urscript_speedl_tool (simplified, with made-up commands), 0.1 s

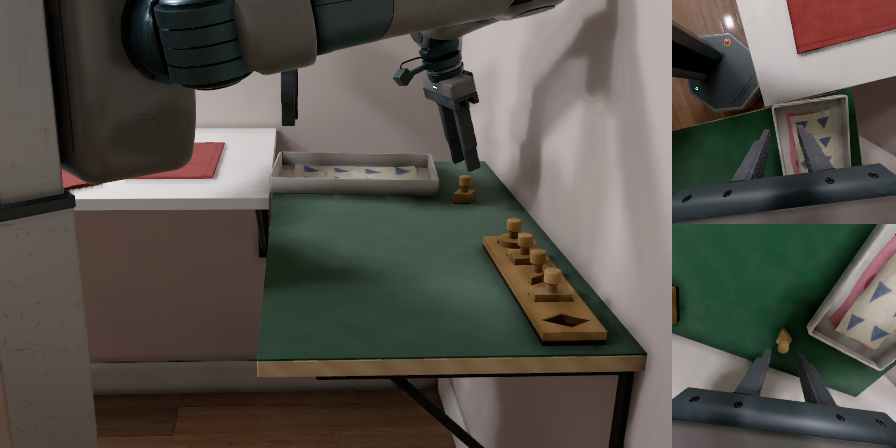R 243 384 1452, 28 95 9, -31 0 95, 48. L -85 319 1518, 0 100 0, 4 0 100, 48. Base. Camera 466, 0 33 94, 100 -1 0

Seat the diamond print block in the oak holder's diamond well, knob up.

right: speedl(in_tool([0.033, 0.000, 0.104, 0.00, 0.00, 0.00]), a=5)
right: rq_move(160)
left: speedl(in_tool([0.000, 0.000, 0.000, 0.00, 0.00, 0.00]), a=5)
left: rq_move(160)
set_base([0.000, 0.000, 0.00])
